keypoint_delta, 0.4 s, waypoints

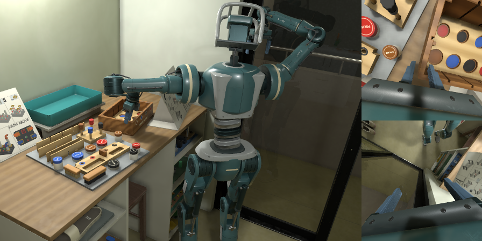R 455 397 1790, 0 100 0, -97 0 -25, 110. L -236 775 1592, -20 98 5, 24 0 97, 33. Base. Camera 869, 3 43 90, 100 -7 0

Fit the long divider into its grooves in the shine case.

R500500500 L459459489522502502499502511 B499500500
